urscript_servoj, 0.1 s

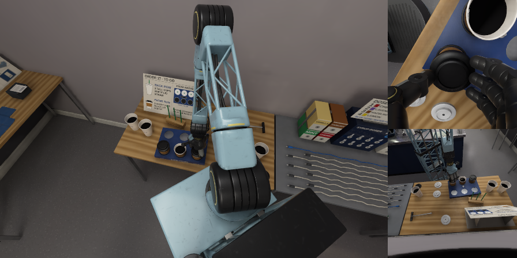R joints 23 64 7 133 17 -20 -27, 432 -102 133, 4 -1 -100, 98 -17 4, 55, tips 0 -40 176, 30 36 178, 0 38 178, -30 36 178. Torso joints 839. Base. Camera 1 169 1176, 47 -26 -84, -49 -87 0
servoj([0.3998, 1.1131, 0.1197, 2.3259, 0.3052, -0.3474, -0.4683])
rq_move(163)
set_thumb([0.000, -0.040, 0.176])
set_index([0.030, 0.036, 0.178])
set_middle([0.000, 0.038, 0.178])
set_ring([-0.030, 0.036, 0.178])
set_torso([0.839])
set_base([0.000, 0.000, 0.0000])

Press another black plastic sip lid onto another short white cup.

servoj([0.4000, 1.1302, 0.1208, 2.3164, 0.3024, -0.3552, -0.4670])
rq_move(167)
set_thumb([0.000, -0.039, 0.176])
set_middle([0.000, 0.036, 0.178])
set_base([0.000, 0.000, -0.0005])
